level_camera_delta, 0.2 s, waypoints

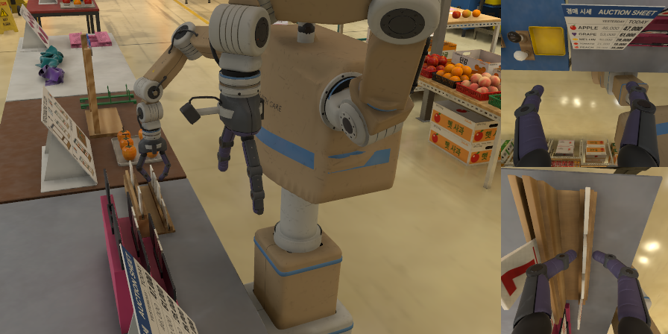R -310 803 1566, 0 100 -1, 94 0 33, 24, tips 0 -20 146, 0 20 146. L -11 377 720, 0 100 0, -39 0 92, 126, tips 0 75 146, 0 -74 147. Base. Camera 888, 1 44 90, 100 -2 0

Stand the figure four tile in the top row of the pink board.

R500500501500500500491t500504500i500495500 L500500499500500500500 B500500500
